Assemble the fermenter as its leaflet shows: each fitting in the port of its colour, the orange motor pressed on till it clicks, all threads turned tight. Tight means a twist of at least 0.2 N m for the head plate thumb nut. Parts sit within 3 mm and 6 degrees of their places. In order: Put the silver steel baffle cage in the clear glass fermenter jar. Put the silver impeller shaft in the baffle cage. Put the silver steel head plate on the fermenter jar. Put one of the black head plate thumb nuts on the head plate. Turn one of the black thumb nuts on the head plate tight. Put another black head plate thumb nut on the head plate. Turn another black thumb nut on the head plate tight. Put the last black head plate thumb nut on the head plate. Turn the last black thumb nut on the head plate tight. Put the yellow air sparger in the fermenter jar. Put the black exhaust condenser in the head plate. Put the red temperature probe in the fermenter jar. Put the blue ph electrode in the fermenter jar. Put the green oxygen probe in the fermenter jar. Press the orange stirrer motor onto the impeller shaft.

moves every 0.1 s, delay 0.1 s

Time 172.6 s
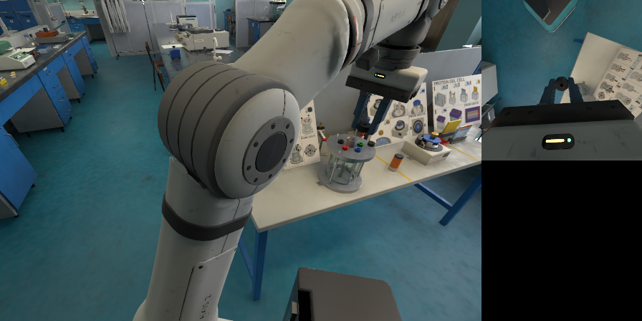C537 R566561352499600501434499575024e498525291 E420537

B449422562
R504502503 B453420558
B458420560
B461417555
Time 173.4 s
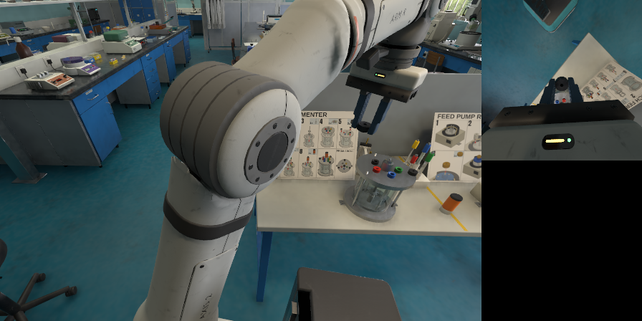C537 R566560352500600501434499575024e499525292 E420537

B481410524
R499499500 B485408516
B490407508
B495406500
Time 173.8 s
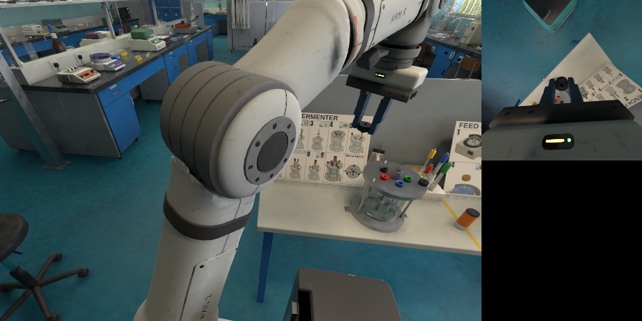C537 R567560352500600501434499575024e499525292 E420537

B499405492
R499499499 B497405486
B489405484
B478405483
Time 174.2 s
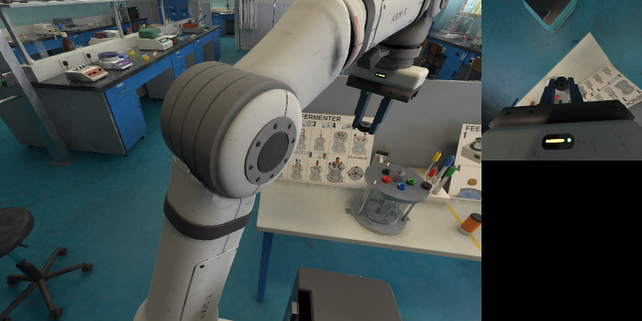C537 R567560352500600501434499575024e500525291 E420537

B470406481
B464406481
B461407480
B462407480
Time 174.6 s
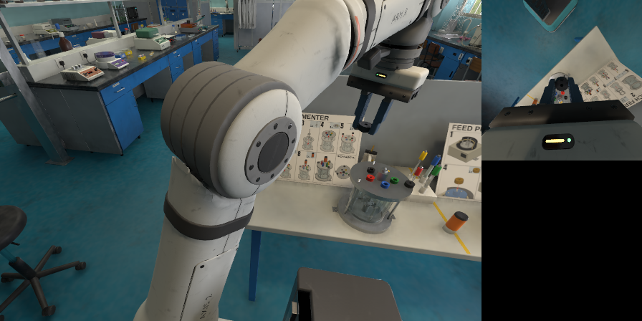C537 R567560352500600501434499575024e499525292 E420537

B467408480
B474408480
B484408480
hold
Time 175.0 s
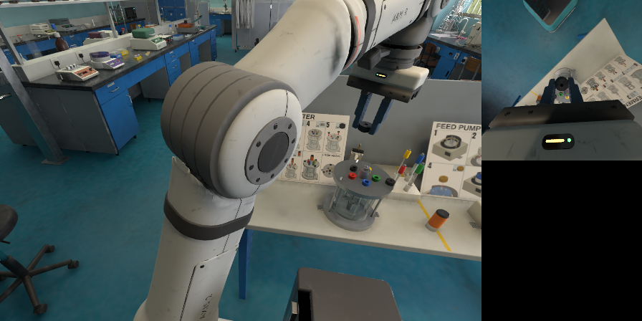C537 R567560352500600501434499575024e498525292 E420537

hold
hold
hold
hold
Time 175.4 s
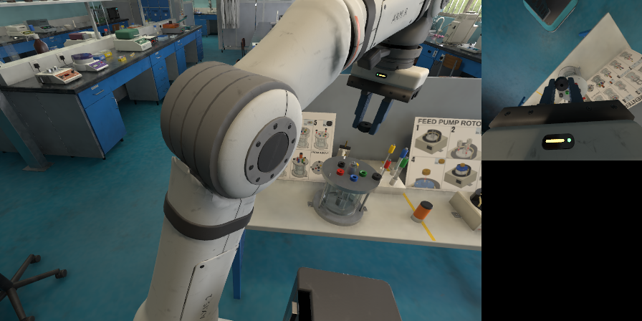C537 R567560352500600501434499575024e499525292 E420537

R499500501
hold
hold
R501500499
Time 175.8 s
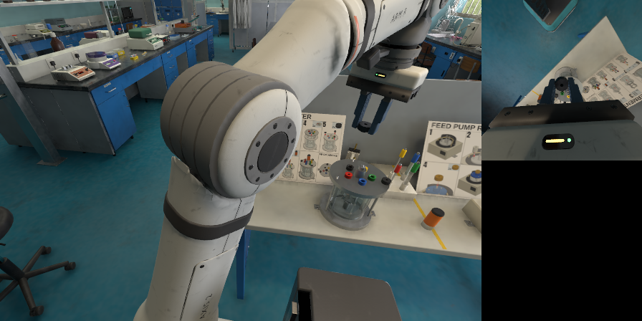C537 R567560352500600501434499575024e499525292 E420537

hold
R499501501 B500500502
R500506505500495500500
R500513511500488500500
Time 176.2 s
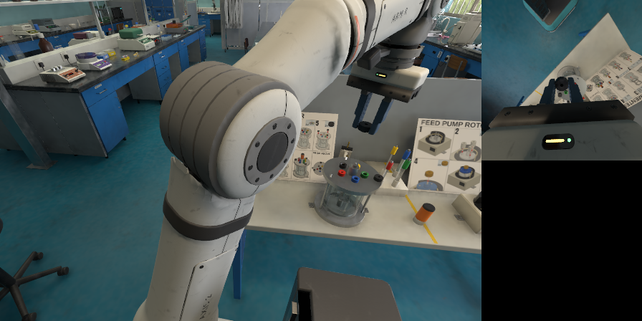C537 R567561353500600501432499573024e499525292 E420537

R498520517500480500500
R501528520500475499500
R510535522500472499500
R513536521500471500500
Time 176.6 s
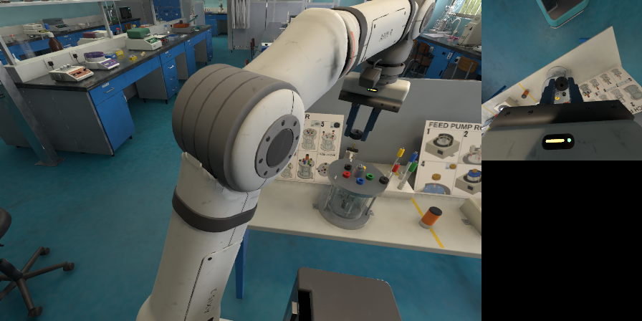C537 R568572361499600501411499546024e501527296 E420537

R511535521500470500500
R511536521500470499500
R511537521500470499500
R510536521500470499500
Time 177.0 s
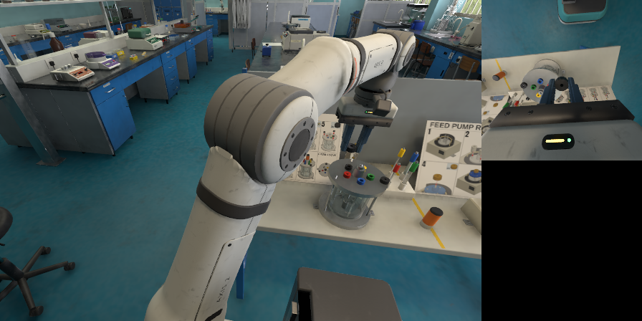C537 R573587369499600500400499504024e508531303 E420537

R509536522500469499500
R509536522500469500500
R509536522501470500500
R510535522501471499500
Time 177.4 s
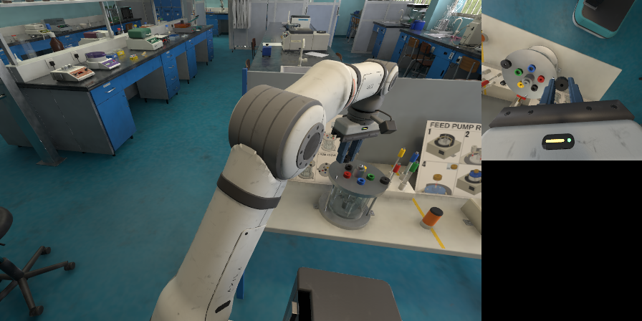C537 R577603379498600499408498460024e514537311 E420537

R509531519500473499500
R507526516500477499500
R505520512500483500500
R504514509501487500500
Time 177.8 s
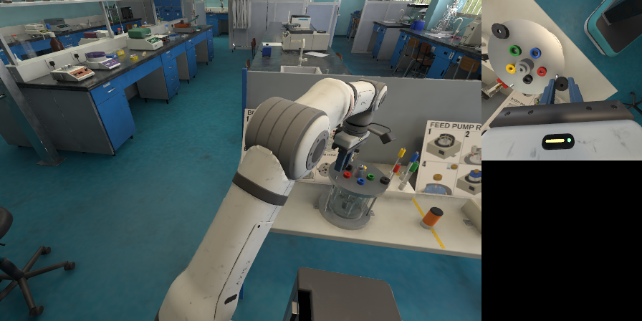C537 R580614385499600499426498432024e518543318 E420537

R502509506500492500500
R501505503500496499500
R500502502500498499500
R500501501
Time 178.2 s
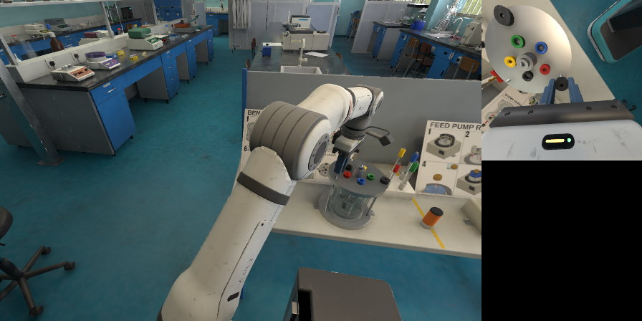C537 R581617387500600499432499426024e519545319 E420537

hold
hold
hold
R499505501
R499511501
